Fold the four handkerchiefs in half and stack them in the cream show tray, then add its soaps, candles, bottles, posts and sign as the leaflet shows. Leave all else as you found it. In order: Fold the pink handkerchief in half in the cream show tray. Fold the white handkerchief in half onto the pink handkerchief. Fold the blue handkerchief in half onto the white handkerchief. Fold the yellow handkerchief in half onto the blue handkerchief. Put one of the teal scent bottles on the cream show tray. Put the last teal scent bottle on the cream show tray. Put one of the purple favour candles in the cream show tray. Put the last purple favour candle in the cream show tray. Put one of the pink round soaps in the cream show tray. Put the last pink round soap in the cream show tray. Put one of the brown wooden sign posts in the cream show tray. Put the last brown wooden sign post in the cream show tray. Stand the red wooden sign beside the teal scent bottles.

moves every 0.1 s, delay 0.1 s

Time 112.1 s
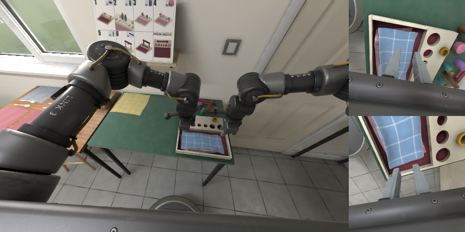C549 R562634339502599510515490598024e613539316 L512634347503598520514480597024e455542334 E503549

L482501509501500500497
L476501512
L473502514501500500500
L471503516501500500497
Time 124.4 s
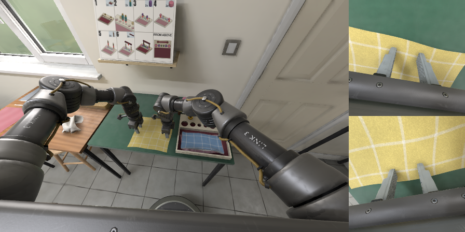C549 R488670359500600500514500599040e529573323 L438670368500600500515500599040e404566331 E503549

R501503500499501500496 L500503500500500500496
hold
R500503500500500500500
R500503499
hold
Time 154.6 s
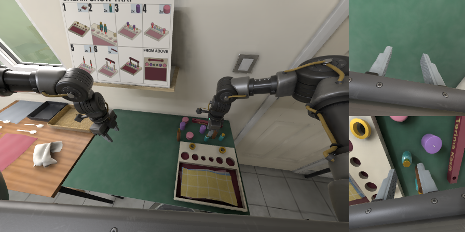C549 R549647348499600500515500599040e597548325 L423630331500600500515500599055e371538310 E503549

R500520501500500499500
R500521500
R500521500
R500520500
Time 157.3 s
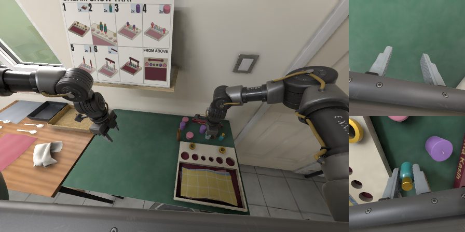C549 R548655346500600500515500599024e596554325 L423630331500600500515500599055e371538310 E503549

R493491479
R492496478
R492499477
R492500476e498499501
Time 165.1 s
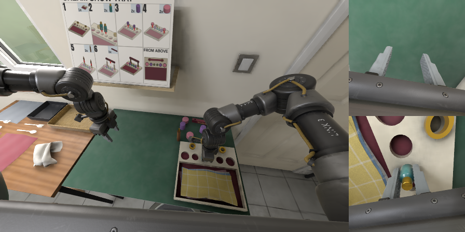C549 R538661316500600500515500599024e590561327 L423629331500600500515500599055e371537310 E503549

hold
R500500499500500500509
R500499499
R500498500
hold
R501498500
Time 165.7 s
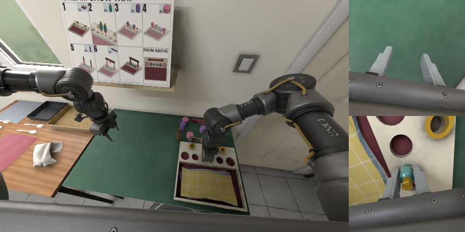C549 R538661316500600500515500599025e590561327 L423629331500600500515500599055e371537310 E503549

hold
hold
hold
R499501500
R499502500
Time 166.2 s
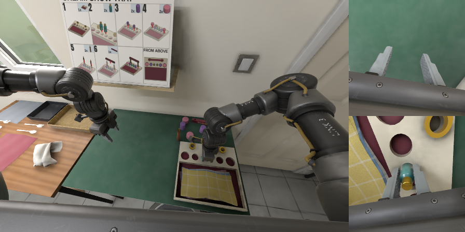C549 R538660316500600500515500599025e590561327 L423629331500600500515500599055e371537310 E503549

R500502499
R500502499500500500514
hold
hold
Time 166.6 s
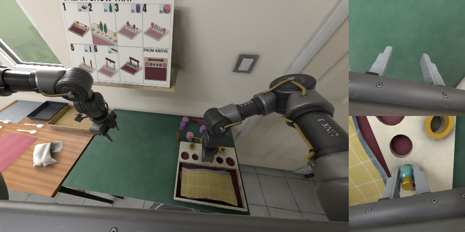C549 R538661316500600500515500599025e589562327 L423629331500600500515500599055e371537310 E503549

R500501500
hold
hold
hold
R500493500
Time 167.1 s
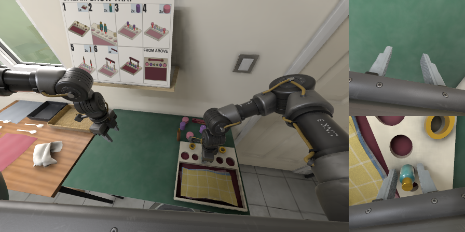C549 R538661316500600500515500599039e590562327 L423629331500600500515500599055e371537310 E503549

R500485500
R500481500
R501479500
R505477501e507478498
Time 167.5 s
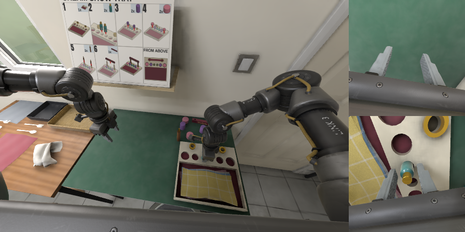C549 R538656316500600500515500599039e590558327 L423629331500600500515500599055e371537310 E503549

R509476504e510477496
R512480506500500501500e518480494
R515486507500500503500
R520492506500500504500
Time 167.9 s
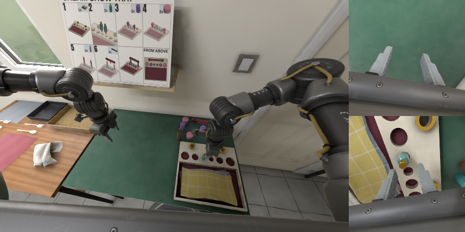C549 R542647318499600500515500599039e598549325 L423631331500600500515500599055e372538311 E503549

R524494507501500504500
R528493509501500504500
R529494510501500504500
R529496511501500505500
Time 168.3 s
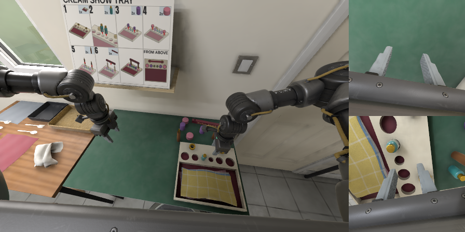C549 R551645320494600501515500599039e610548319 L423631331500600500515500599055e371538310 E503549

R528497512501500505500
R525498513501500504500
R521499516501500504500
R518500519500500504500
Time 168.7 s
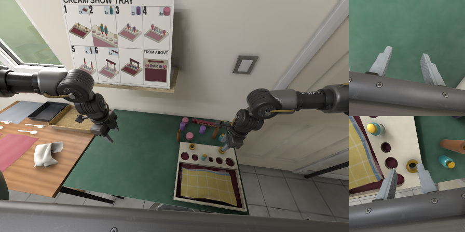C549 R564643327486599502515500599039e627549307 L423631331500600500515500599055e371538311 E503549

R515500521500500504500
R513501523501500504500
R512501525501500504500
R510501524501500504500e501501498
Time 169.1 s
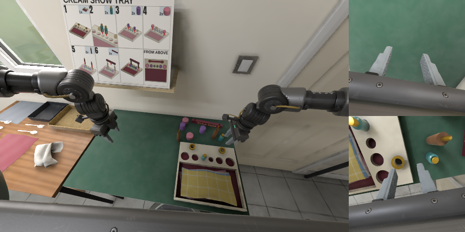C549 R570643335481598502515500599039e631550304 L423631331500600500515500599055e371538311 E503549

R508502522501500503500e500500500
R504503519501500502500e497502503
R501504517501500502500e495502505
R499509514e493504507
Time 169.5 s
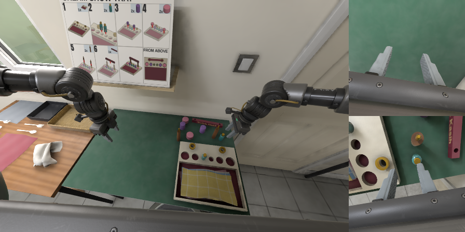C549 R573643344476597503514500599039e631550304 L423629331500600500515500599055e371537310 E503549

R498511512e491507508
R498508507e495506505
R499502502500501500500
hold
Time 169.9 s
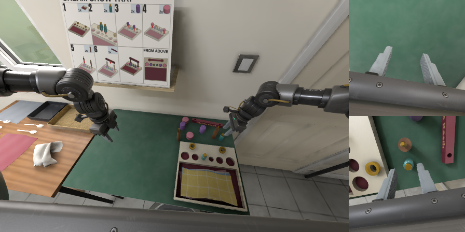C549 R573647349475597504515500599039e628552306 L423630331500600500515500599055e371537310 E503549

hold
hold
hold
R499504501
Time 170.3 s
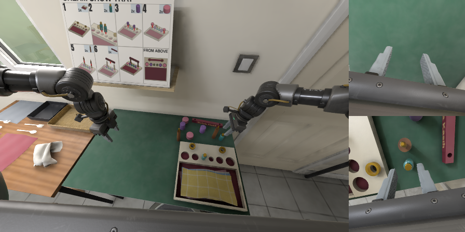C549 R573647349475597504515500599039e628552306 L423629331500600500515500599055e371537310 E503549

R499509500
R499514500
R499518500
R499520500
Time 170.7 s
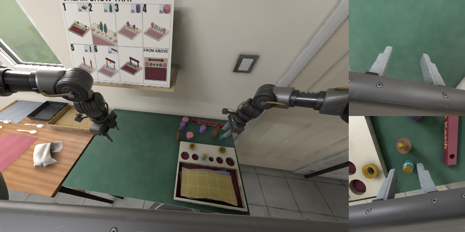C549 R572651350475597504515500599039e627554307 L423629331500600500515500599055e371537310 E503549

R500521500
R500520500
R500519500
R500516500
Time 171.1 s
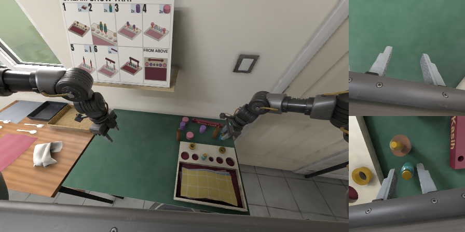C549 R572660349475597503515500599039e626560308 L423629331500600500515500599055e371537310 E503549

R500512500
R500506500
hold
hold
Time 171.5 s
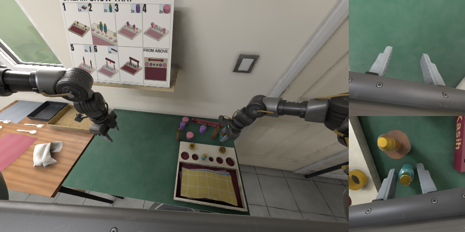C549 R572664350475597504515500599039e625563309 L423629331500600500515500599055e371537310 E503549

R500500499
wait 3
R500500499
hold
hold
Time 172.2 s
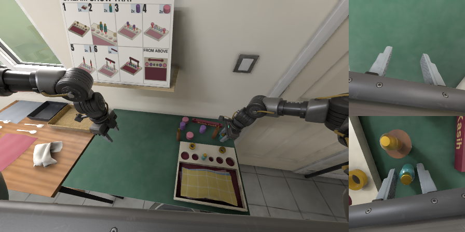C549 R572664349475597504515500599039e625563309 L423629331500600500515500599055e371537310 E503549

hold
R500500500500500500462
hold
hold
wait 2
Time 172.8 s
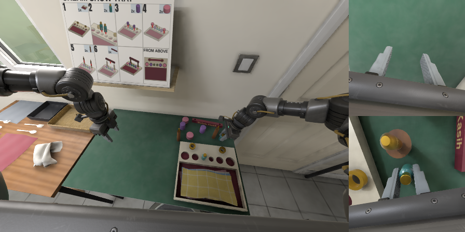C549 R572664349475597504515500599024e625563309 L423629331500600500515500599055e371537310 E503549

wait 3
R501496500
R501491500
R501487500
R501486499
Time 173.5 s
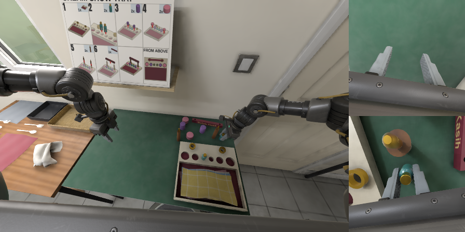C549 R572662349475597504515500599024e626561308 L423629331500600500515500599055e371537310 E503549

R501485498e502486500
R500484497e503487499
R499483492
R498483486
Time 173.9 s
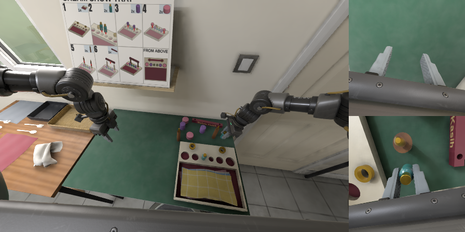C549 R573656348475597504515500599024e628557307 L423630331500600500515500599055e371538310 E503549

R497486480
R496490478
R492494478
R489497479
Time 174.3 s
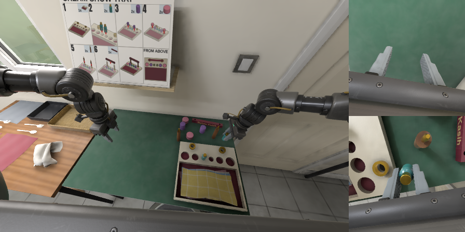C549 R571650340475597504515500599024e631555303 L423630331500600500515500599055e371538310 E503549

R484499480
R481500480
R480500480
R481500481500499500500e492499508 Le500501500
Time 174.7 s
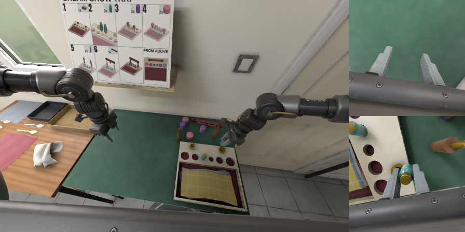C549 R564650331475597504515500599024e630556304 L423630331500600500515500599055e371538310 E503549

R482500481
R482501482
R483503482
R484504483
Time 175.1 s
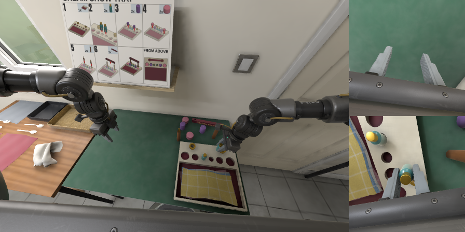C549 R556650323475597504515500599024e627556308 L423630331500600500515500599055e371538310 E503549

R487504485
R489505488
R491506490
R493508491
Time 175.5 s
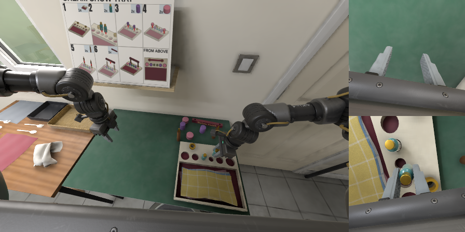C549 R551652318475597504514500599024e624559310 L423630331500600500515500599055e371538310 E503549

R495508493
R496507495
R498504497
hold
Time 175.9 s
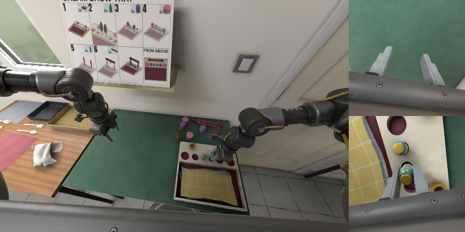C549 R549656315475597504514500599024e622562311 L423630331500600500515500599055e371538310 E503549

R500500500
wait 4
R500499501
hold
hold
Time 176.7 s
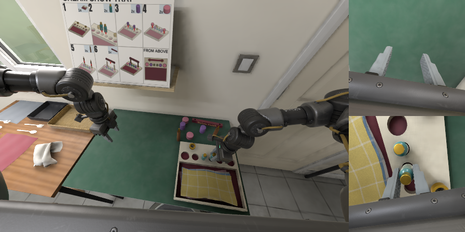C549 R549656315475597504514500599024e622562311 L423630331500600500515500599055e371538310 E503549

hold
R500500499
R500501499
R500502499
R500503500
R500504500
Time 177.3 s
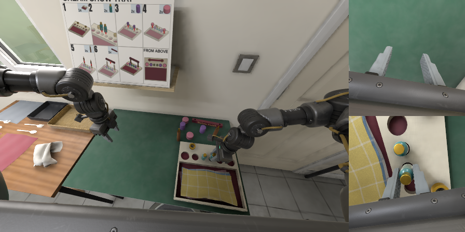C549 R549656315475597504514500599024e622563311 L423630331500600500515500599055e371538310 E503549

R500505500
R500505500
R500504500
hold
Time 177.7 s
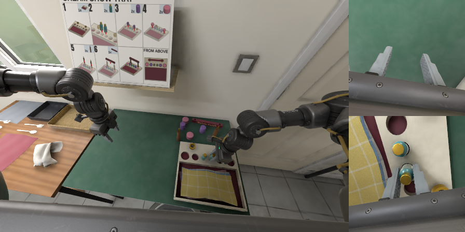C549 R549658315475597504514500599024e621565311 L423630331500600500515500599055e371538310 E503549

hold
R500500500
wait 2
R500502500
R500504500
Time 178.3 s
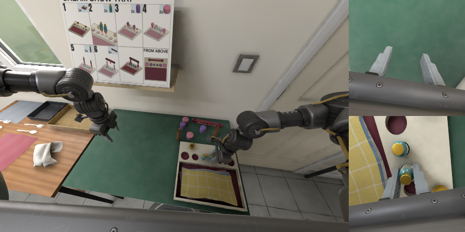C549 R549659315475597504514500599024e621565311 L423630331500600500515500599055e371538310 E503549

R500505500
R500505500
hold
R500503499
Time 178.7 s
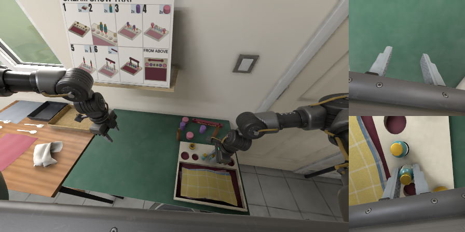C549 R549661315475597504514500599024e621566311 L423630331500600500515500599055e371538310 E503549

hold
hold
R500502499
R500501499500500500527
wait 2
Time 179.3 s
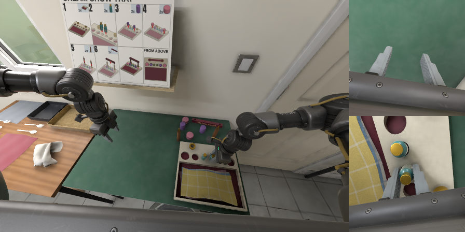C549 R549661315475597504515500599034e622566311 L423630331500600500515500599055e371538310 E503549

hold
hold
hold
R502492500
R504485500e502483500
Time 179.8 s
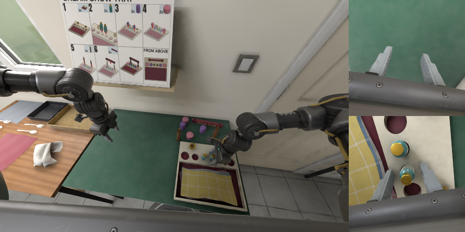C549 R549661314475597504515500599051e622566311 L423630331500600500515500599055e371538310 E503549

R504480499500500499500e502480501
R502479499
R501477502499501498500
R500476505499501497500
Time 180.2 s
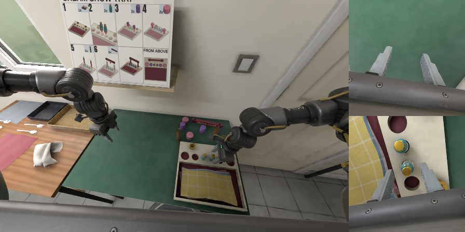C549 R550652314476597504515500599051e622557311 L423630331500600500515500599055e371538310 E503549

R498479507499499496500
R497484509499498495500
R493489514499498495500
R490492520499497495500
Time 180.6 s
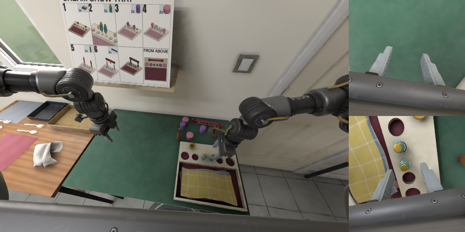C549 R549644318482598503514500599051e616550315 L423630331500600500515500599055e371538310 E503549

R488494526500496496500
R487494529500496496500e474488513
R489496530500496495500
R491497531500496495500
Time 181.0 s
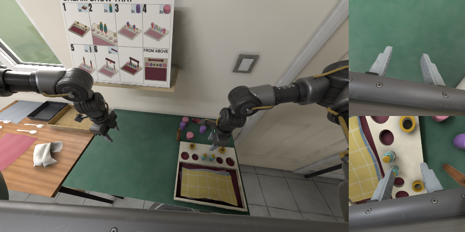C549 R544641329488599501508500600051e605544321 L423629331500600500515500599055e371537310 E503549

R495499530500496496500
R499500528500495497500
R501501527500495497500
R502501527501495497500
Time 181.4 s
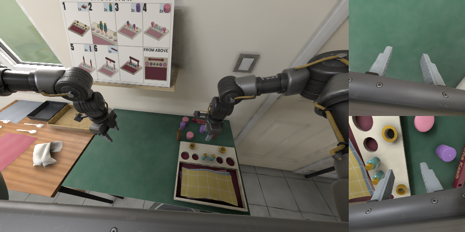C549 R542640342494600500501500600051e597544324 L423629331500600500515500599055e371537310 E503549

R502502527501494497500
R502502526500494497500e482498506
R503503524500495497500e484497505
R503503522501496498500
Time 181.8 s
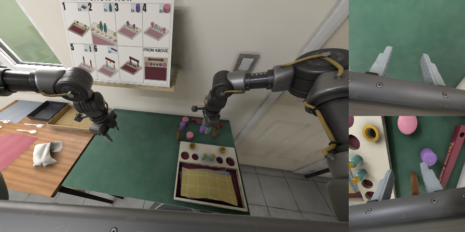C549 R543642353499600499493501600051e590544326 L423630331500600500515500599055e371538310 E503549

R504506520
R504509519
R504512517
R504511514
